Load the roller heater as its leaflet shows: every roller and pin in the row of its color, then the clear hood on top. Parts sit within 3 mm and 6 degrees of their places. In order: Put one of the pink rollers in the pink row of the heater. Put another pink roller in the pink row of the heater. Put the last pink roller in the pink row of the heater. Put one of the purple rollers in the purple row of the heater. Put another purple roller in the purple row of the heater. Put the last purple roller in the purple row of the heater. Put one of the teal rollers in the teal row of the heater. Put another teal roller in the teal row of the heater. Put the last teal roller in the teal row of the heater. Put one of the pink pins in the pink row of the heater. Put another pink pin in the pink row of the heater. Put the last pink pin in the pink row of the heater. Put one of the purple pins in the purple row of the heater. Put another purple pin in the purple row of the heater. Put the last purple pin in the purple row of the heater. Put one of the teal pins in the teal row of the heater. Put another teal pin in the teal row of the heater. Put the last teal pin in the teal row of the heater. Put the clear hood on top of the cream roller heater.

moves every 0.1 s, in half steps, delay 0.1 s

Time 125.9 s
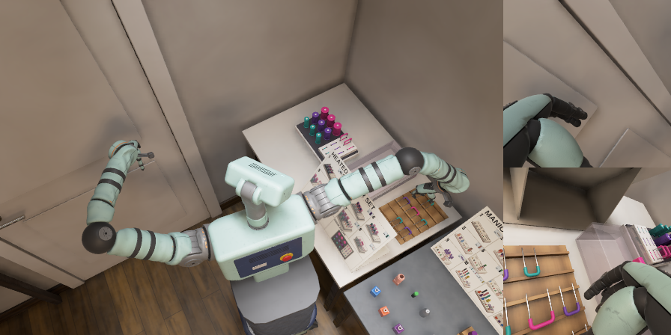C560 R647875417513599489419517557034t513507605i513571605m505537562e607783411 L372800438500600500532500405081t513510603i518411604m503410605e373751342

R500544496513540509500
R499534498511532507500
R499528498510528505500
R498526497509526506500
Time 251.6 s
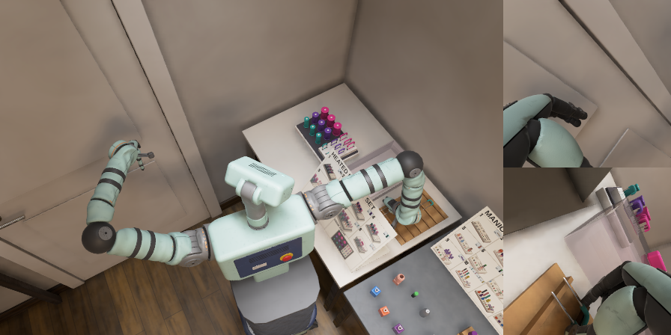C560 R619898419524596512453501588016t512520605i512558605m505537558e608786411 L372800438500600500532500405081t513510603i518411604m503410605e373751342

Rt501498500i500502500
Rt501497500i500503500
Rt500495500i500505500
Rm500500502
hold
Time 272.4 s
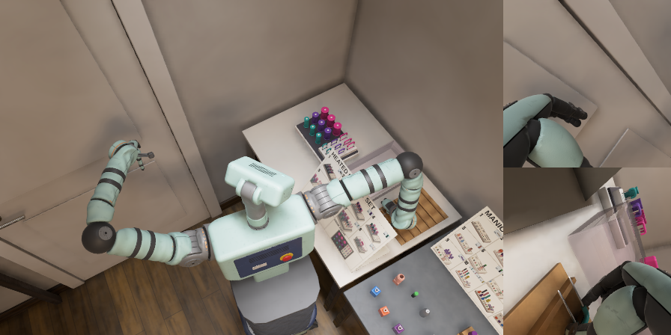C560 R618898419532593519454498589014t512522605i513559605m505536558e609789412 L372800438500600500532500405081t513510603i518411604m503410605e373751342

Rt500499500i500501500
Rt500498500i500502500
Rt501497500i500503500
Rt501494500i500505500m500500501
Ri500503500m500500503
Rt500496500
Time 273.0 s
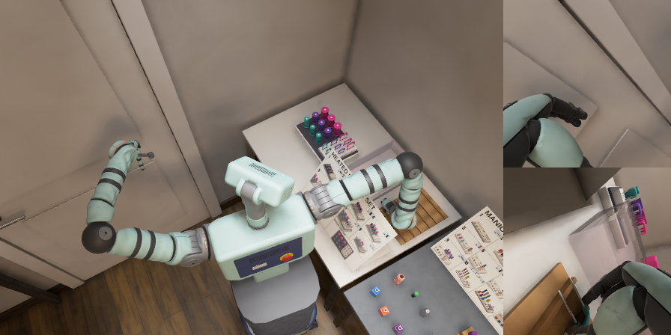C560 R618898419532593519454498589020t513517605i512564605m505536558e609789412 L372800438500600500532500405081t513510603i518411604m503410605e373751342

Rm500500503
R499494498m500500502
R499486498
R499478498
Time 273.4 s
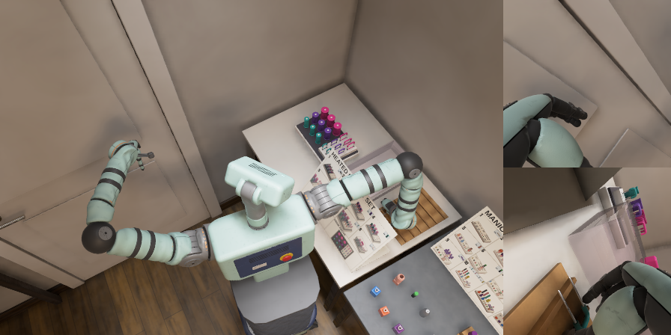C560 R618898419532593519454498589023t513515605i512564605m505536562e609788411 L372800438500600500532500405081t513510603i518411604m503410605e373751342

R502472499497500507500m500500501
R502470499492500514500
R502468499492500517500
R503468501493500519500
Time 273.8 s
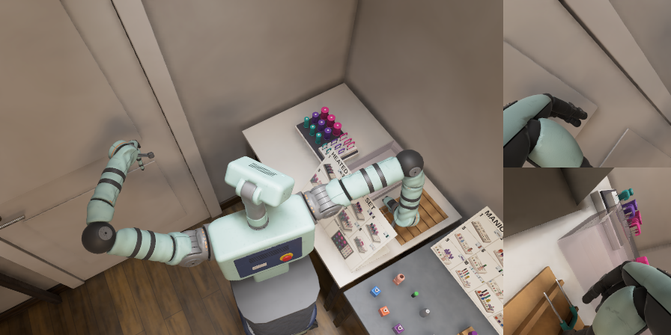C560 R618892419525595516454498589023t513514605i512564605m505536562e607781410 L372800438500600500532500405081t513510603i518411604m503410605e373751342

R504476502491500523500
R504484502487500525500
R506488501487500525500
R507490500487500525500
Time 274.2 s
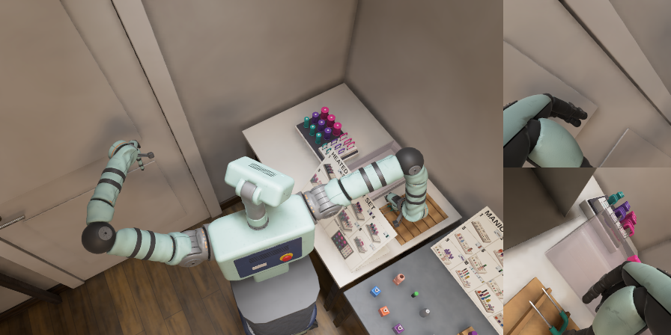C560 R619888419509599507454497589023t513514605i512564605m505536562e606778410 L372800438500600500532500405081t513510603i518411604m503410605e373751342

R509492504486500526500
R510494505487500525500
R513498506487500525500
R513498506487500525500
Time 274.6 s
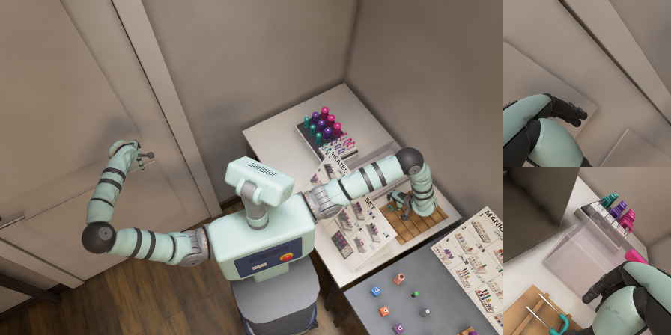C560 R620887420490599497455498589023t513514605i512564605m505536562e607781411 L372800438500600500532500405081t513510603i518411604m503410605e373751342

R513498506487500525500
R513498506488500526500
R512498504488500526500
R510500505487500525500
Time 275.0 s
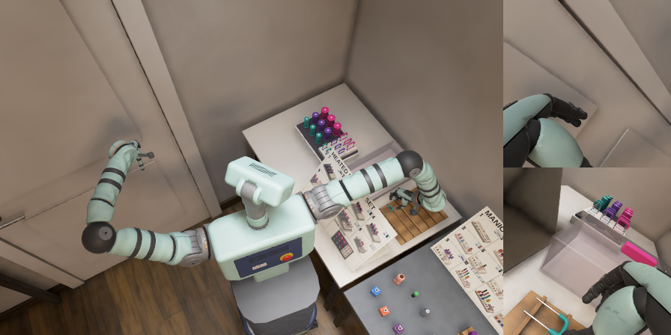C560 R623887421470595487455498589023t513514605i512564605m505536562e609789412 L372800438500600500532500405081t513510603i518411604m503410605e373751342

R507504503487500525500
R504508502487500525500
R503510501487500525500e504562507
R502510499489500524500e502564503
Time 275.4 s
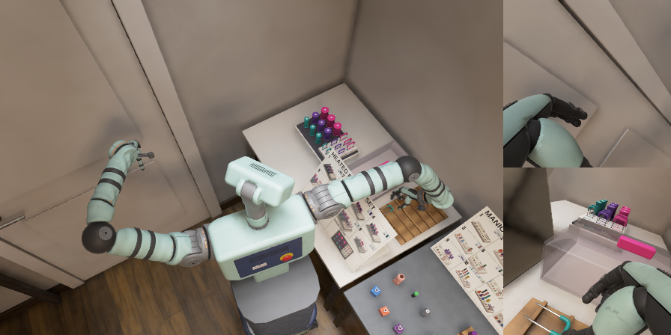C560 R624889422453585478455498589023t513514605i512564605m505536563e610802413 L372800438500600500532500405081t513510603i518411604m503410605e373751342

R503510501489500524500e499566498
R502510499488502522500e498566497
R499506498492500514500e495542496
R499500498498500504500
